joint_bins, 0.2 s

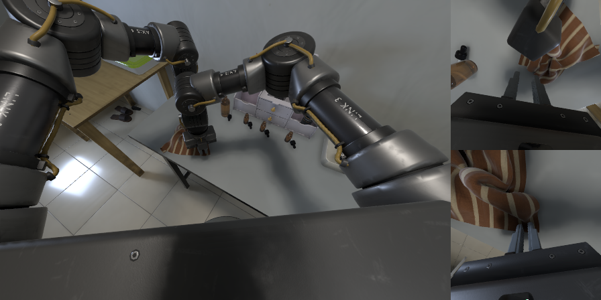R joints 93 -9 -107 87 -73 4 173, 458 57 19, 1 0 -100, 23 -97 0, 10. L joints 106 1 -126 69 -62 29 -7, 608 86 82, -3 0 -100, -23 97 0, 26. Torso joints 623. Base. Head -5 58. Camera 119 -6 554, 53 -5 -85, -9 -100 0

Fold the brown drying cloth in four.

128 128 128 128 128 128 128 51 126 129 130 133 129 122 132 61 128 128 128 128 128 128
